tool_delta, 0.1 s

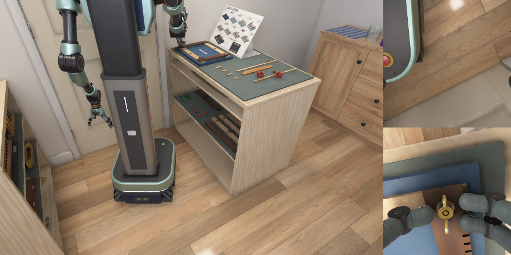R -76 637 1796, 0 100 0, -38 0 93, 23, tips 0 -21 129, 12 19 131, -12 19 131. L -616 991 1268, -6 100 0, -100 -6 3, 126, tips 0 75 145, 12 -74 147, -12 -74 147. Base. Camera 1480, 0 62 78, 100 0 0

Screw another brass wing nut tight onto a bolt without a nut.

R500500500500500500493t500506500i500495500m500495500 L500500500500500500500 B500500500
